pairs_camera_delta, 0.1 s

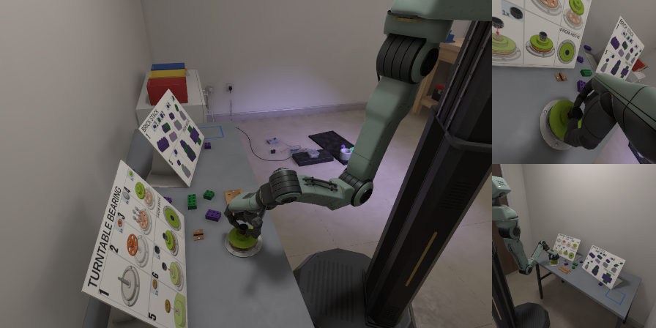R -10 208 874, 0 83 56, -77 -36 53, 17, tips 20 30 129, 24 78 130, 8 54 76, -14 52 68. Base. Camera 716, 0 -83 -56

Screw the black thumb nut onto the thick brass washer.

position x=-2 y=+0 z=+0 rotation rx=+0.0 ry=+0.1 rz=+0.0 grip=+4 thumb thumb_x=+1 thumb_y=-3 thumb_z=+0 index index_x=+0 index_y=+4 index_z=-1 middle middle_x=+0 middle_y=+0 middle_z=+0 ring ring_x=+0 ring_y=+0 ring_z=+0 | base forward=+0 left=+0 turn_left=+0.0
